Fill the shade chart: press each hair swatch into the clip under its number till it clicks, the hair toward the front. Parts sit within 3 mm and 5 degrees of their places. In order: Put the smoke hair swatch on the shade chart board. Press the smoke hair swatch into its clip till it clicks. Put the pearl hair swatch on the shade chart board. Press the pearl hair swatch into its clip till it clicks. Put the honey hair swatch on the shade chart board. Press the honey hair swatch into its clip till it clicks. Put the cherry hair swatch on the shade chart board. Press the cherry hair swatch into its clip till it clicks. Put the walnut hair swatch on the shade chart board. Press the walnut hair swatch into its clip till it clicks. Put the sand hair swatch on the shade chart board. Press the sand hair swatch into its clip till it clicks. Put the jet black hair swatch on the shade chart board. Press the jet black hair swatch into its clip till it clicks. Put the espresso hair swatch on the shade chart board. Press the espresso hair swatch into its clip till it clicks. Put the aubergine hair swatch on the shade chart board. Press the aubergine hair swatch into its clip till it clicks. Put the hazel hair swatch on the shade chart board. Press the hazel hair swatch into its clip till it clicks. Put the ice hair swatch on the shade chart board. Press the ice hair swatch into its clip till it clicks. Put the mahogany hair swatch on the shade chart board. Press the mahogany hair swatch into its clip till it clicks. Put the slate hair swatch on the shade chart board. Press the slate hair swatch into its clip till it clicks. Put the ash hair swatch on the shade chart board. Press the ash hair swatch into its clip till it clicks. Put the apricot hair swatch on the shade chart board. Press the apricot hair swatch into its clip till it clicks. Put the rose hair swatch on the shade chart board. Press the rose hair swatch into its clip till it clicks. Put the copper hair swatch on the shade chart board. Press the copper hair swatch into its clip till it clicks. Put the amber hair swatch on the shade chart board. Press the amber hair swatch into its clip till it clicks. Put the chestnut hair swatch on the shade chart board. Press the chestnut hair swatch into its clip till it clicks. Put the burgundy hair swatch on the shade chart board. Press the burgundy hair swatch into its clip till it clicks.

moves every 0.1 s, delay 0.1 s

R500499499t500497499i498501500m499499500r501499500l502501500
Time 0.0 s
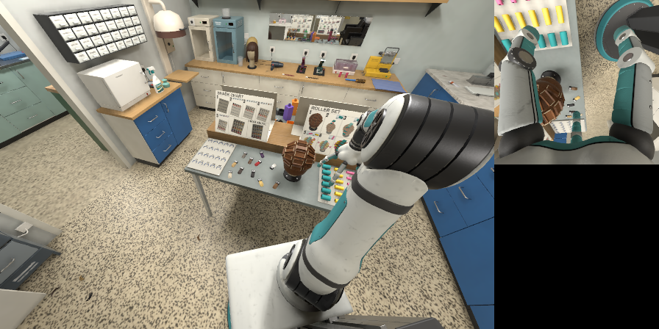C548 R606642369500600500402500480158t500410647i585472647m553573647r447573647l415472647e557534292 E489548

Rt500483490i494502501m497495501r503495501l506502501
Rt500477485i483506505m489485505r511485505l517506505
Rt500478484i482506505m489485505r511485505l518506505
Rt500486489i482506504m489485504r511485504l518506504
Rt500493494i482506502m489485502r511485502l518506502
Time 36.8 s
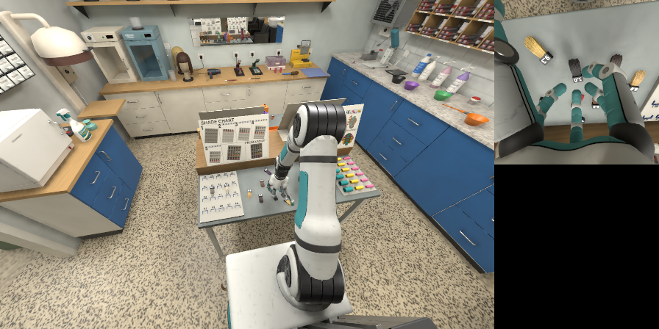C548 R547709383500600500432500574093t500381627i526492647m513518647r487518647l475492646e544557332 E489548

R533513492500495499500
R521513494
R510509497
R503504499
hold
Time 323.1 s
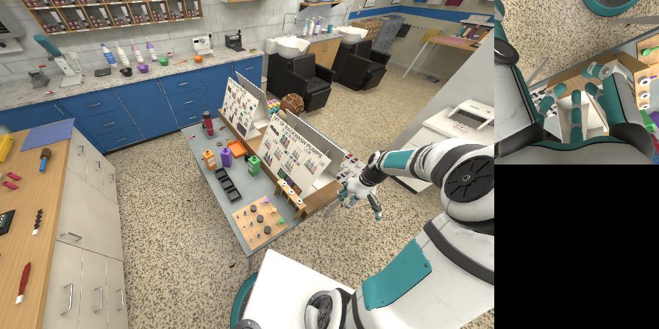C550 R614666339499600499435500576093t500381627i525492647m514518647r486518646l475492647e574538270 E525550

B469537500
B467539501
B467539501
B469538501
B472534500
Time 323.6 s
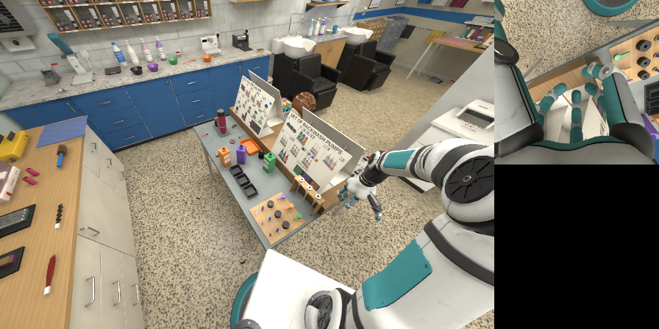C550 R615665339500600500435500576093t500381627i525492647m514518647r486518646l475492647e576538271 E525550

B476529500
B481522501
B488514501
B495507500
B498507500
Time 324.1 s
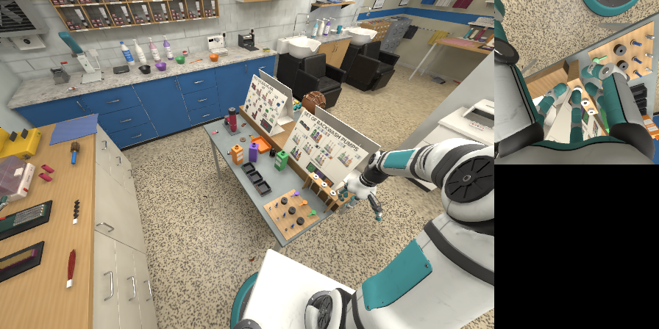C550 R615665339500600500435500576093t500381627i525492647m514518647r486518646l475492647e577538271 E525550

B497516500
B495528500
B493539500
B491546500
B491551500
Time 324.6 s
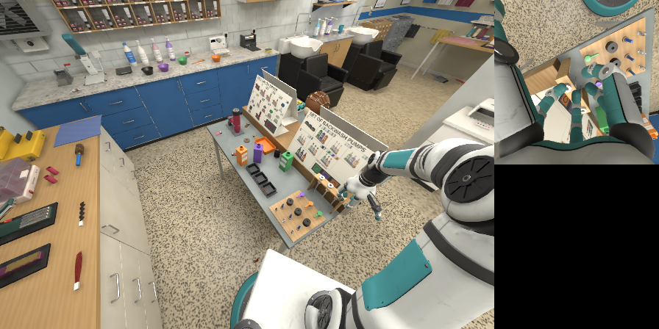C550 R614666339500600500435500576093t500381627i525492647m514518647r486518646l475492647e575538271 E525550

B491552500
B491551500
B491547500
B492540500
B494531500
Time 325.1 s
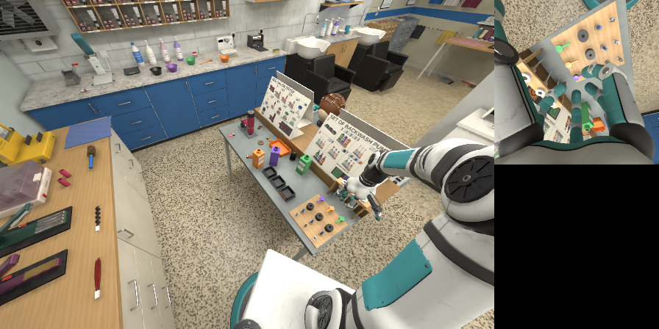C550 R615665339500600500435500576093t500381627i525492647m514518647r486518646l475492647e577538271 E525550

B496520500
B499509500
B502508500
B507518500
B512533500
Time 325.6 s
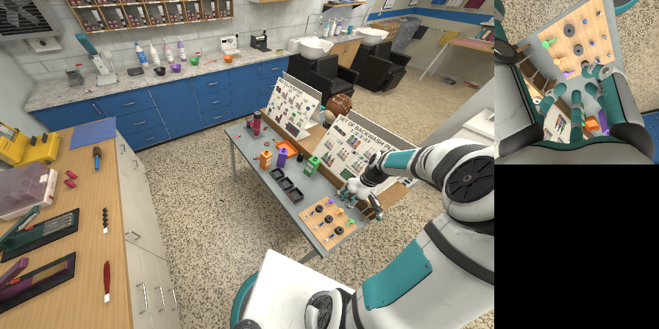C550 R615665339500600500435500576093t500381627i525492647m514518647r486518646l475492647e576538271 E525550

B515545500
B518553500
B519556501
B519555501
B518551500
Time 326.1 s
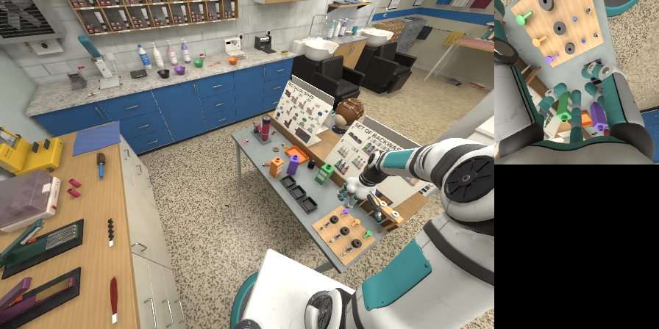C550 R615665339500600500435500576093t500381627i525492647m514518647r486518646l475492647e576538271 E525550

B515544500
B511534500
B507521500
B504508500
B505506500
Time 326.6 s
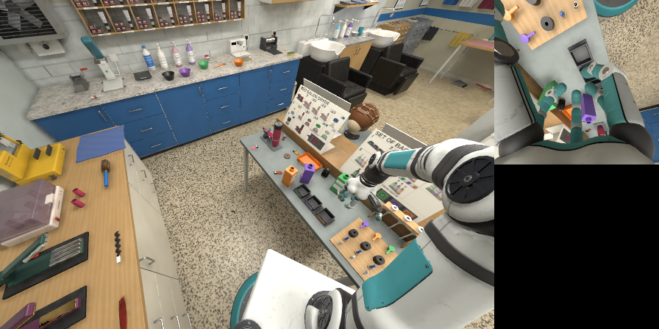C550 R615665338500600499435501576093t500381627i525492647m514518647r486518646l475492647e577537269 E525550

B512512500
B520522500
B528531500
B534538500
B539542500
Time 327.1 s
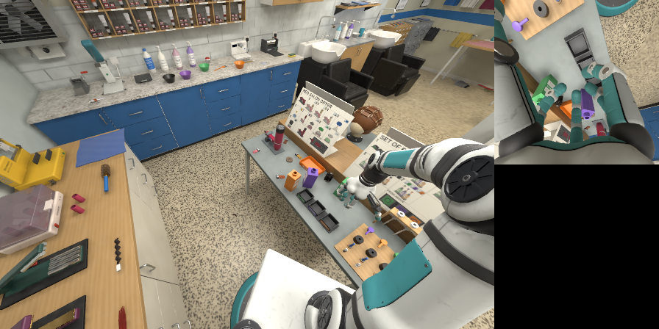C550 R614665340500600500435500576093t500381627i525492647m514518647r486518646l475492647e575538272 E525550

B542545499
B544548499
B544549499
B544549501
B544551506
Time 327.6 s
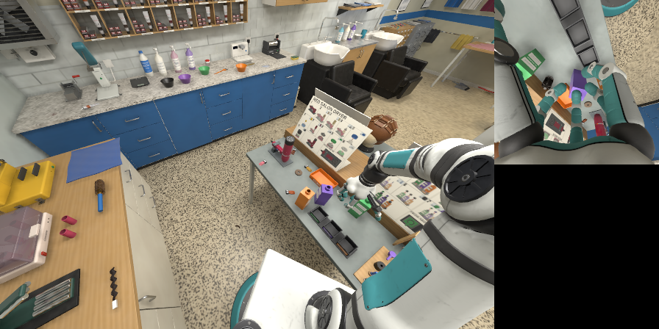C550 R618663339501600500435501576093t500381627i525492647m514518647r486518646l475492647e583538272 E525550

B540543500
B534533496
B524523493
B516520499
B509514501
